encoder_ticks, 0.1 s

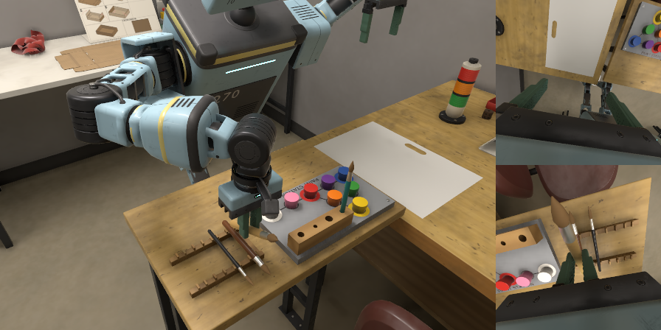R joints 132 43 -98 85 -82 92 -138, 577 -282 84, -2 -2 -100, 0 -100 2, 15. L joints 8 126 60 111 134 -103 52, 367 285 316, 0 0 -100, 0 -100 0, 110. Torso joints 357. Base. Camera 990 -563 610, -67 45 -59, 56 83 0
3551,2540,928,3016,1120,3094,473,15,2145,3486,2729,3314,3573,877,2643,110,357,0,0,2048

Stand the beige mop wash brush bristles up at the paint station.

3577,2545,920,3098,1064,3024,545,0,2144,3485,2728,3315,3573,877,2643,110,358,0,0,2048
